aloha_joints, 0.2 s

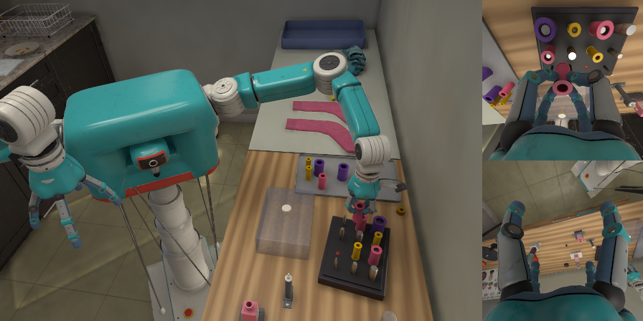R joints 119 42 -70 65 115 -115 -34, 468 -135 485, 0 0 -100, 0 100 0, 126, tips 0 -73 123, 72 0 123, 0 72 123, -72 0 123. L joints 80 91 -89 90 -76 77 19, 439 524 176, -1 0 -100, 99 11 -1, 21, tips 0 17 121, 17 0 122, 0 -18 122, -17 0 122. Torso joints 452. Base. Camera 989 54 969, -73 19 -66, 31 95 -8
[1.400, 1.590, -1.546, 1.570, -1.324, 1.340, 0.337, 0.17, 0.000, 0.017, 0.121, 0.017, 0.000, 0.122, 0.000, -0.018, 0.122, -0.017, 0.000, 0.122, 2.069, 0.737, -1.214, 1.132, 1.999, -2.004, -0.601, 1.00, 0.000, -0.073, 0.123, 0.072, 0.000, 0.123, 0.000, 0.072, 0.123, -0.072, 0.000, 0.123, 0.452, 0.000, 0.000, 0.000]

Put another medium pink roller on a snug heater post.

[1.424, 1.434, -1.525, 1.436, -1.332, 1.373, 0.368, 0.05, 0.000, -0.012, 0.100, -0.022, 0.000, 0.087, 0.000, 0.022, 0.087, 0.022, 0.000, 0.087, 2.069, 0.736, -1.214, 1.131, 2.000, -2.005, -0.602, 1.00, 0.000, -0.073, 0.123, 0.072, 0.000, 0.123, 0.000, 0.072, 0.123, -0.072, 0.000, 0.123, 0.452, 0.000, 0.000, 0.000]
